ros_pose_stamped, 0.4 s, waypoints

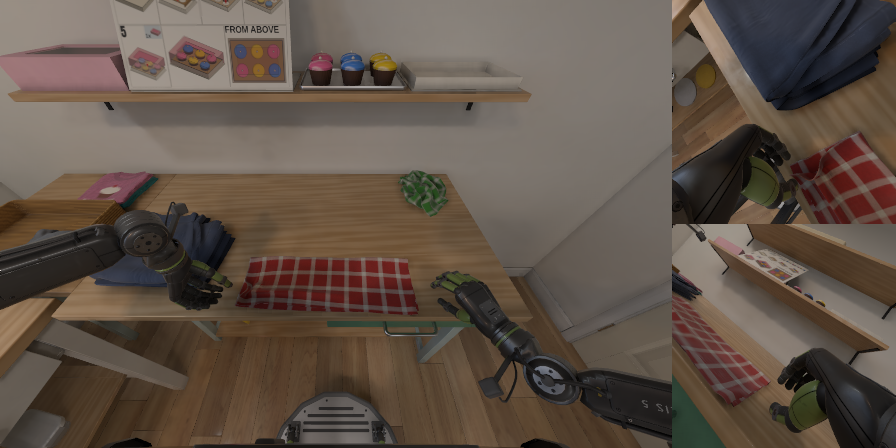R 362 -254 915, 62 28 -73, 66 32 68, 27, tips 15 26 124, 21 68 125, 4 68 125, -12 69 122, -28 70 109. L 373 281 925, 3 -67 -74, 7 -74 67, 27, tips 15 -26 124, 21 -68 125, 4 -68 125, -12 -69 122, -28 -70 109. Base. Head 0 46. Camera 102 0 1428, 70 0 -72, 0 -100 0
right_pose: {position: {x: 0.3622, y: -0.2545, z: 0.9155}, orientation: {x: 0.496, y: 0.787, z: 0.308, w: 0.201}}
right_gripper: {position: 0.0272}
right_thumb: {thumb_x: 0.0154, thumb_y: 0.0260, thumb_z: 0.1243}
right_index: {index_x: 0.0207, index_y: 0.0682, index_z: 0.1251}
right_middle: {middle_x: 0.0036, middle_y: 0.0683, middle_z: 0.1254}
right_ring: {ring_x: -0.0123, ring_y: 0.0686, ring_z: 0.1217}
right_little: {little_x: -0.0280, little_y: 0.0703, little_z: 0.1090}
left_pose: {position: {x: 0.3730, y: 0.2814, z: 0.9249}, orientation: {x: 0.933, y: 0.039, z: 0.002, w: 0.359}}
left_gripper: {position: 0.0273}
left_thumb: {thumb_x: 0.0151, thumb_y: -0.0256, thumb_z: 0.1243}
left_index: {index_x: 0.0213, index_y: -0.0680, index_z: 0.1250}
left_middle: {middle_x: 0.0043, middle_y: -0.0678, middle_z: 0.1254}
left_ring: {ring_x: -0.0121, ring_y: -0.0687, ring_z: 0.1219}
left_little: {little_x: -0.0276, little_y: -0.0703, little_z: 0.1092}
base: {forward: 0.0000, left: 0.0000, turn_left: 0.000}
head: {pan: 0.001, tilt: 0.799}

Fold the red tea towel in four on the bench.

right_pose: {position: {x: 0.3622, y: -0.2580, z: 0.9172}, orientation: {x: 0.487, y: 0.794, z: 0.310, w: 0.191}}
right_gripper: {position: 0.0274}
right_thumb: {thumb_x: 0.0153, thumb_y: 0.0261, thumb_z: 0.1243}
right_middle: {middle_x: 0.0038, middle_y: 0.0688, middle_z: 0.1252}
right_ring: {ring_x: -0.0128, ring_y: 0.0687, ring_z: 0.1212}
right_little: {little_x: -0.0279, little_y: 0.0703, little_z: 0.1090}
left_pose: {position: {x: 0.3738, y: 0.2837, z: 0.9270}, orientation: {x: 0.933, y: 0.039, z: 0.002, w: 0.359}}
left_gripper: {position: 0.0270}
left_thumb: {thumb_x: 0.0152, thumb_y: -0.0252, thumb_z: 0.1244}
left_index: {index_x: 0.0213, index_y: -0.0678, index_z: 0.1250}
left_middle: {middle_x: 0.0043, middle_y: -0.0677, middle_z: 0.1255}
left_ring: {ring_x: -0.0121, ring_y: -0.0688, ring_z: 0.1219}
left_little: {little_x: -0.0275, little_y: -0.0704, little_z: 0.1088}
